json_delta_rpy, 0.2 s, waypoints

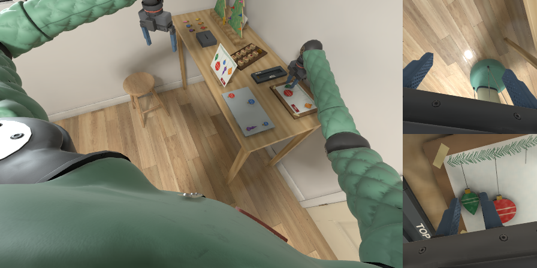R 990 -176 34, 0 0 -100, -74 -67 0, 32. L 676 432 308, 0 0 -100, 0 -100 0, 110. Base. Head 22 60. Camera 127 30 721, 46 19 -87, 38 -93 0

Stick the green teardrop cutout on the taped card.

{"right": {"position": {"x": 0.3, "y": -0.5, "z": 0.0}, "rotation": {"roll": 0.1, "pitch": -0.4, "yaw": 0.0}, "grip": 0.11}, "left": {"position": {"x": 0.2, "y": 0.1, "z": -0.2}}, "head": {"pan": -0.1, "tilt": -0.1}}
